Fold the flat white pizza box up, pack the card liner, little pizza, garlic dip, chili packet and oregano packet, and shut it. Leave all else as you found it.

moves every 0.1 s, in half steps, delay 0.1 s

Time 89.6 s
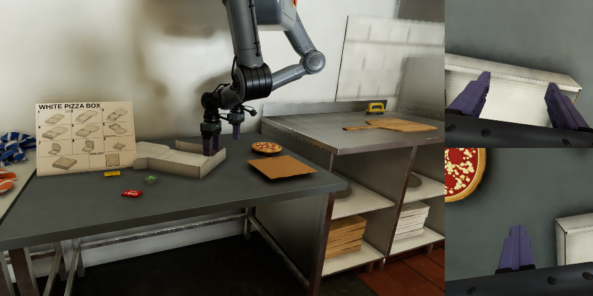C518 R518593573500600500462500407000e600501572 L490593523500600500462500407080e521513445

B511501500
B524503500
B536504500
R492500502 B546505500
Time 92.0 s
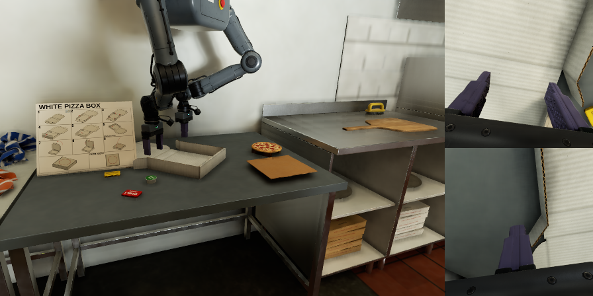C518 R451598593500600500462500407000e532503588 L424603541501600500462500407080e461513469

R493532499 L499532498
R498510501 L500520500
L501514502
R497500499 L500510500
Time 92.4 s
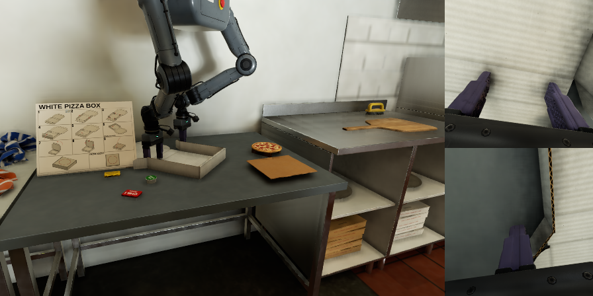C518 R449606593500600500462500407000e527505587 L424612541500600500462500407080e462514474

R471500493 L499508498
R447502485 L499512498
R441502470
R454500456
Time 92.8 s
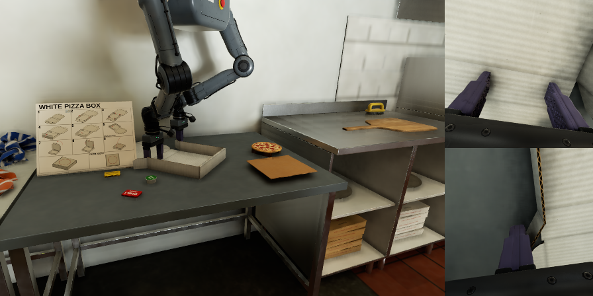C518 R444606592500600500462500407000e522508587 L424613542500600500462500407080e462514474

R474500443
R492500438
R516498441
R538498448
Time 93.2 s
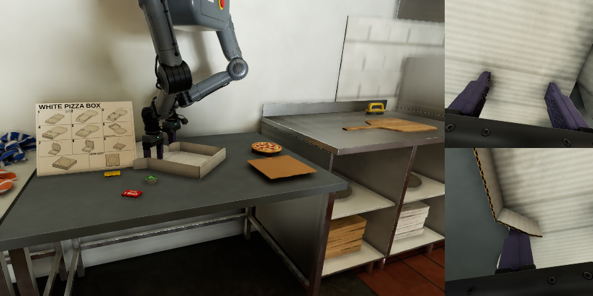C518 R437606580500600500462500407000e516511589 L424613542500600500462500407080e462514474

R554500465
R557500483
R557500506
R552500522
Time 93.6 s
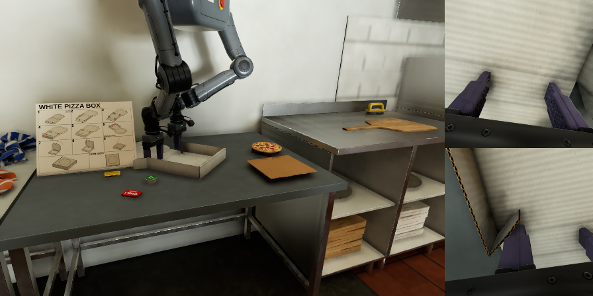C518 R447606572500600500462500407000e523508589 L424613542500600500462500407080e462514474

R534500521
R508496507
R487480493 L499512498
R470462486
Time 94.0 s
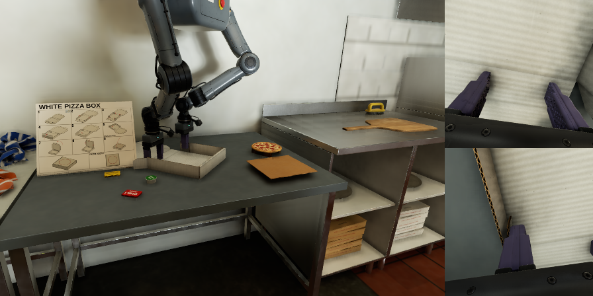C518 R454606574500600500462500407000e529505590 L424613542500600500462500407080e462514474

R464456496
R466458521
R465474557
R461490589
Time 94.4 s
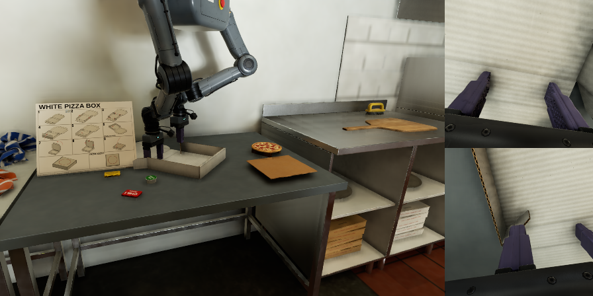C518 R448597575500600500462500407000e526507594 L424613542500600500462500407080e462514474

R460496600
R460500599
R447518587
R436540568
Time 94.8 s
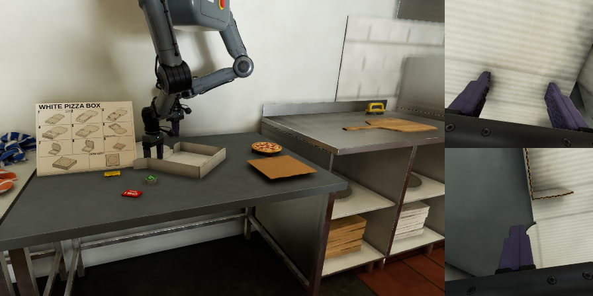C518 R439596595500600500462500407000e522508589 L424613542500600500462500407080e462514474

R434560546
R444570532
R468554517
R489530506
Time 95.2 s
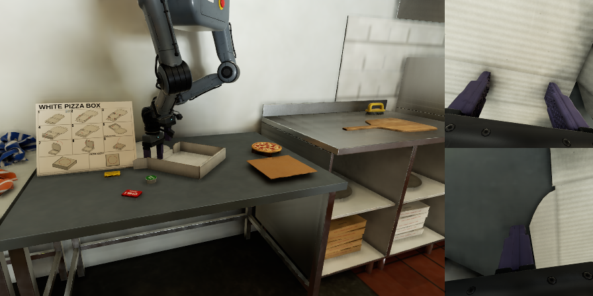C518 R426609607500600500462500407000e505515587 L424613542500600500462500407080e462514474

R502516499
R500508500
R498504501
hold
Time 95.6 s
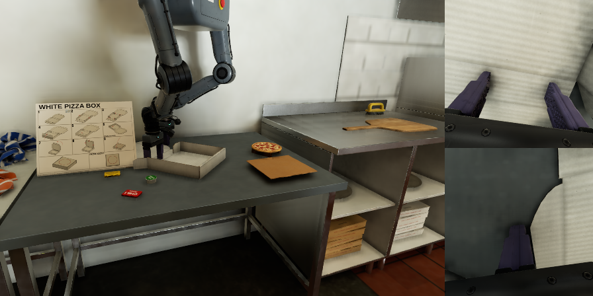C518 R425613607500600500462500407000e502515587 L424613542500600500462500407080e462514474

hold
R496500493
R492500484 L499514498
R491500482
R492498486
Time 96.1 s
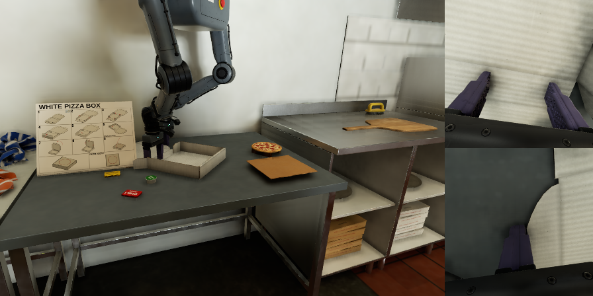C518 R424613605500600500462500407000e501515587 L424613542500600500462500407080e462514474

R492490486
R493480483
R496474480
R497472481
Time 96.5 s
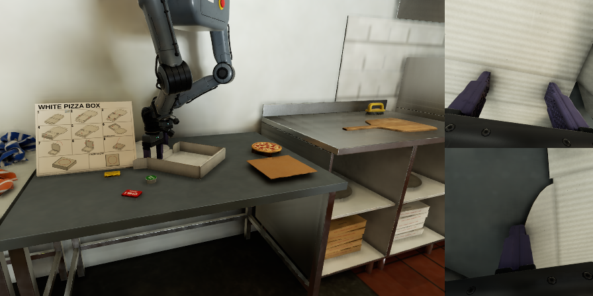C518 R423611605500600502462502408000e502515588 L424613542500600500463500407080e462514474

R504482500
R511500521
R509520522
R503534505
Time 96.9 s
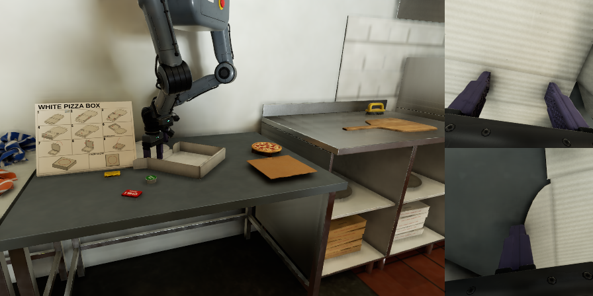C518 R423608605500600501462501407000e503515588 L424613542500600500463500407080e462514474

R495522487
R492504481
R492486484
R490472481
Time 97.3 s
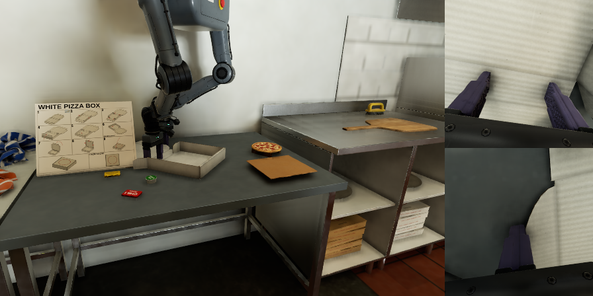C518 R424613605500600501462501408000e501515587 L424613542500600500463500407080e462514474

R488466473
R486466465
R483472455
R481484447
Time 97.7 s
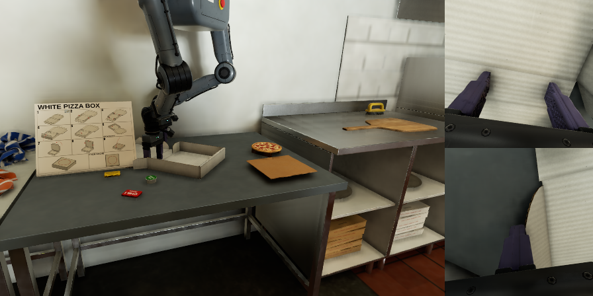C518 R422606602500600502462502408000e503515589 L423613542500600500464500407080e462514474

R479500443
R480514445
R484522457
R489530467
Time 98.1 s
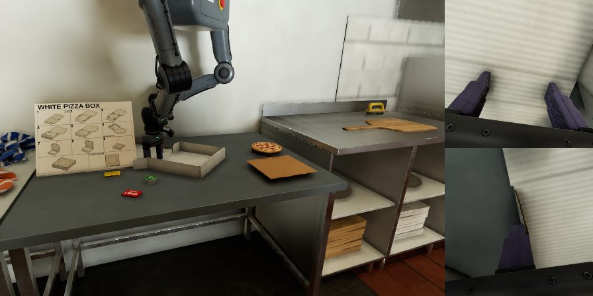C518 R418605592500600501462501407000e501516589 L423613542500600500464500407080e462514474

R493530479
R496526488
R499522494
R501518497
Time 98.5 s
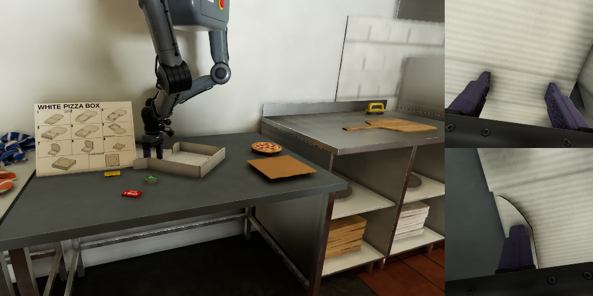C518 R416610587500600500462500407000e497516587 L423613542500600500464500407080e462514474

hold
hold
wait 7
R504502503
R506476511
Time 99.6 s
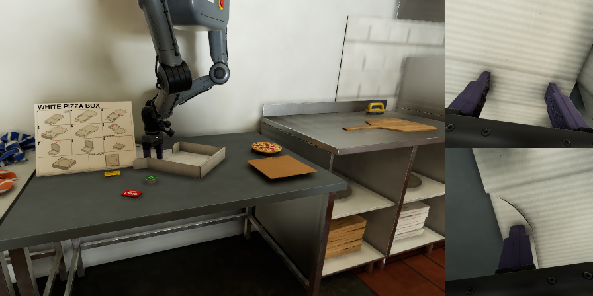C518 R416611587500600500462500407000e496516586 L423613542500600500463500407080e462514474

R511448521
R521438532
R526444536
R519466526
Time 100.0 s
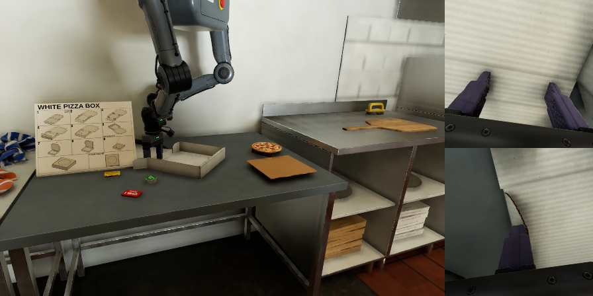C518 R417604590500600500462500407000e502515589 L423613542500600500463500407080e462514474

hold
hold
hold
hold
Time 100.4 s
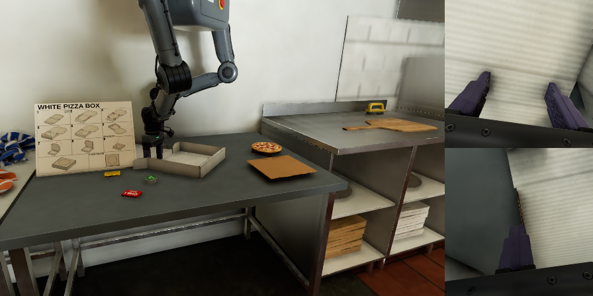C518 R420598594500600500462500407000e505515591 L423613542500600500463500407080e462514474

hold
R504500503
hold
hold
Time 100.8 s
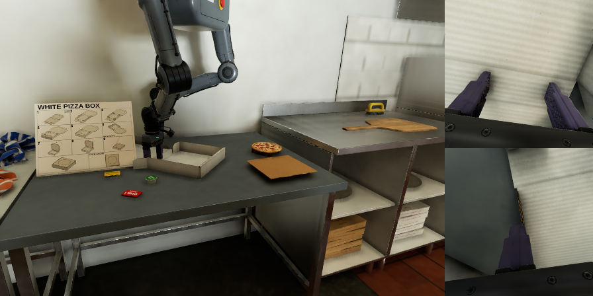C518 R421598594500600500462500407000e506515591 L423613542500600500463500407080e462514474

hold
R515494519499486507534 L502472499
R529488532500476513500 L502436499
R526492523500482509500 L504448500e473500458
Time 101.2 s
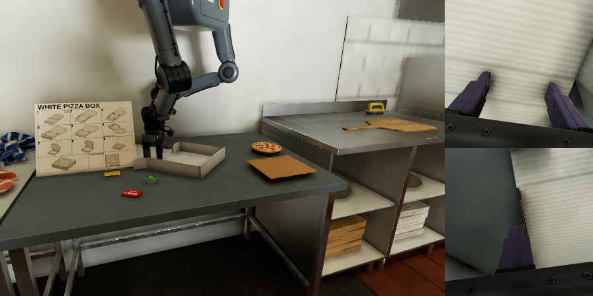C518 R422597596498600500466499406000e508514590 L423610542500600500463500407080e462514473

R506498508 L502482499e459502461
Le456502469
Le460502476
Le464502479
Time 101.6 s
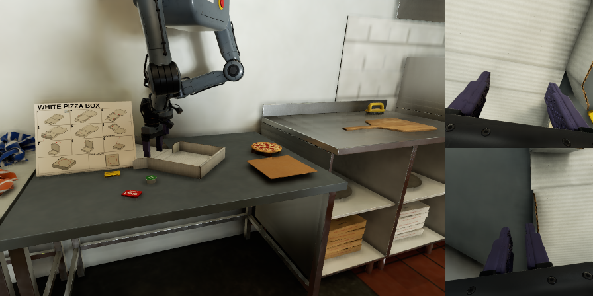C518 R424596599493600500474498403029e513512588 L423603542500600500462500407080e454514465

L500500500e463500481
Le463500486
Le464500487
R507498510500492504500 L508488494500500500470
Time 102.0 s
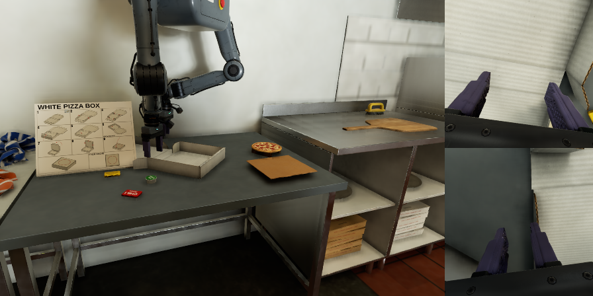C518 R425596599494600500474498403034e513512588 L423603542500600500462500407080e445514460

R522492525499480512500 L520468482
R535488536500472516500 L534456475505504497500e506482452
R539486538500468516500 L533450473512512498500e511474440
R534486539500468518500 L523450470518520500500
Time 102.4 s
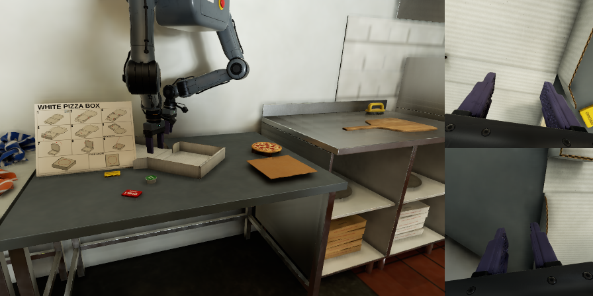C518 R429594604486599498487497401034e519509583 L428597538500600501461501408059e443512453

R534486539500468518500 L516454466523524497500
R537486539500468516500 L508456460525526496500
R536486538500468516500 L499460455526528498500e532454436
R535486536500468518500 L489464454527528499500e503454437
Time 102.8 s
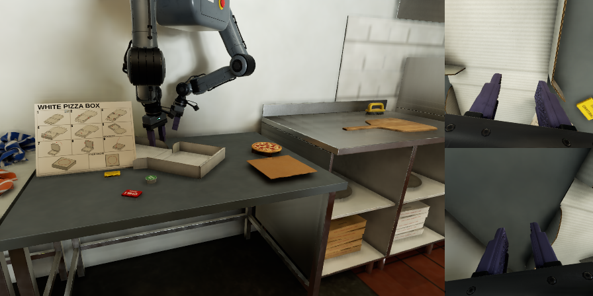C518 R437591612474596494513497401034e522505574 L431586531504598517446517418050e450504438

R536486538500468518500 L485466451526528498500e471452432
R528488528499476512500 L487466450525528496500e453448432
R511494512498488505500 L487466450525526496500e450440436
L486466448526526498500e452434439
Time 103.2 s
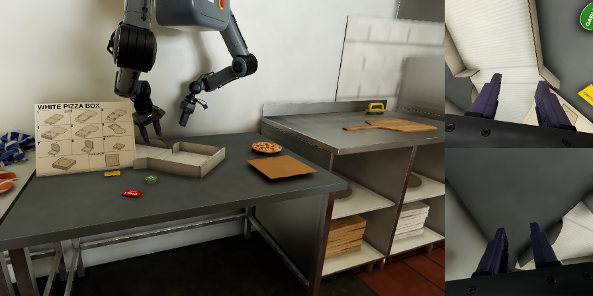C518 R444588620466593488533500406034e525505579 L429579521510594533432531434050e446492424

L486464448526528498500e453434446
L487464450526528498500
L487464450528528497500
L487464450528526497500
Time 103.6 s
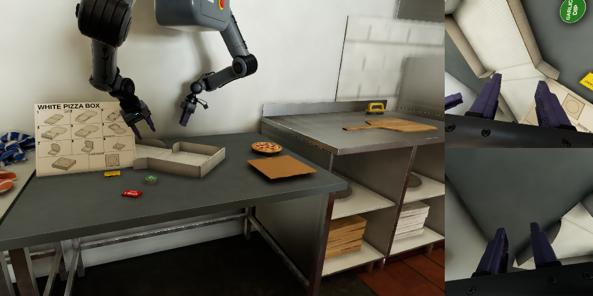C518 R445588620465593486536500407034e525505580 L426570509522584549420544460050e435477411

L488464448526526498500
L488464448526528498500
L488464448525528496500
L488464448525526496500
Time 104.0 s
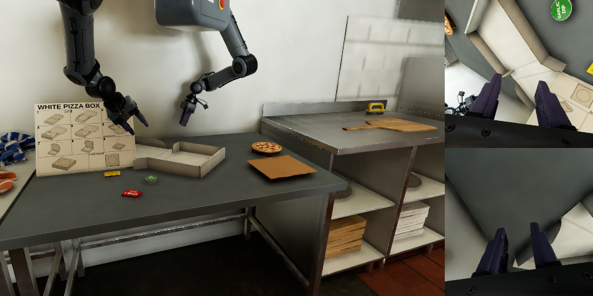C518 R445588620465593486536500407034e525505580 L424562498533574558415551484050e425462405

L488464448526526498500
L490464447526528498500
L490464447526528498500
L489464445526528498500
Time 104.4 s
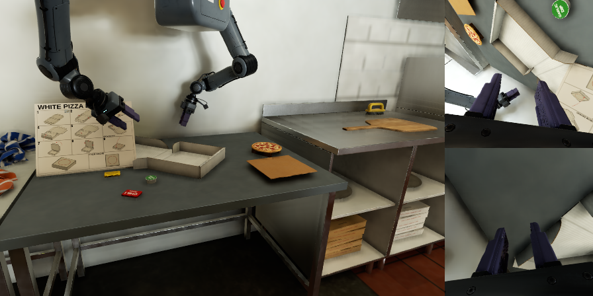C518 R445588620465593486536500407034e525505580 L420553485550560563417553516050e414451404

L491464444525528496500
L492470459520520496500
L497486481
L503498496502504499500
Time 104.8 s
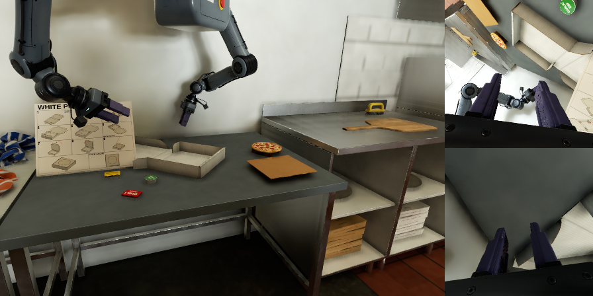C518 R444588620465593486536500407034e525505580 L418546474563547562423549540050e409448405

hold
hold
hold
L500500500
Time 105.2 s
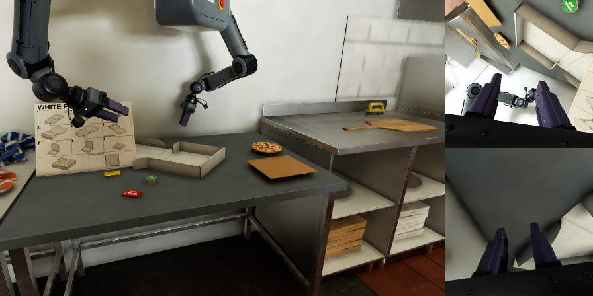C518 R445588620465593486536500407034e525505580 L418545473564546562424549542050e409449405

hold
L502500499
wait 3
B500502498
B502508491
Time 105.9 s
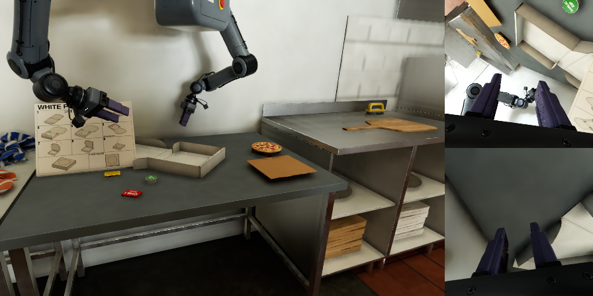C518 R445588620465593486536500407034e525505580 L418545473564546562424549542050e409449405

B505518480
B509527470
L495498496 B512536461
B508536452
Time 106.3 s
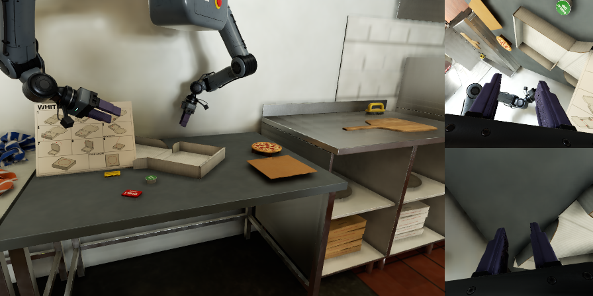C518 R445588616464593488530500405034e523505571 L410545470567546558426549546050e397449403

B496525445
B486513439
B484509435
B486508431
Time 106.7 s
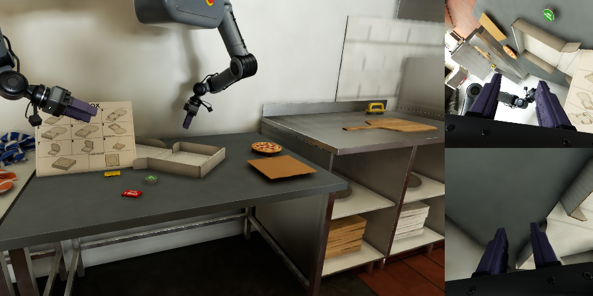C518 R454588607463593495514500401034e524505550 L396545469576546546435550558050e372449406

B490506430
B493504430
B495502431
B498501433
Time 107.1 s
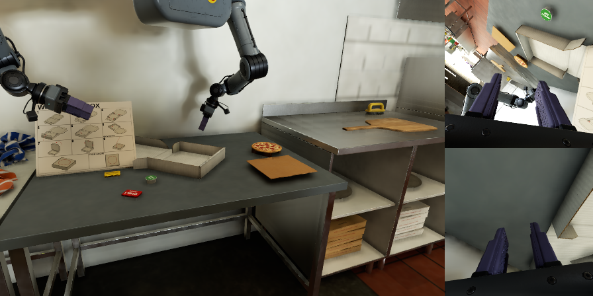C518 R476588601462593503493500400034e531505531 L389545479584546528449549570050e352449422

B501500438
B504499444
B505498451
B506499459
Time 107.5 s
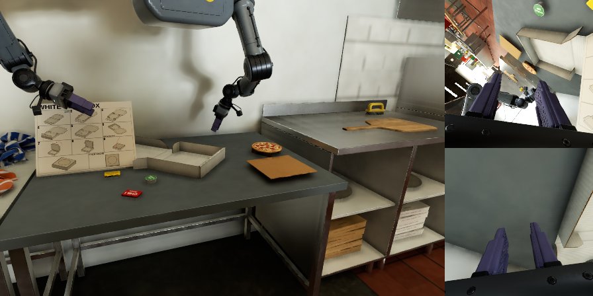C518 R490588598463593509475500403034e533505517 L384545493588546513462549578050e336449446

B505499468
B504500478
B502500488
hold
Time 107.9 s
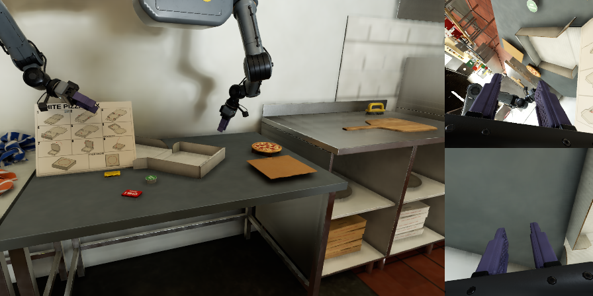C518 R500588596465593514464500407034e532505512 L381545505589546502472549582050e329449462

hold
hold
hold
B500500501
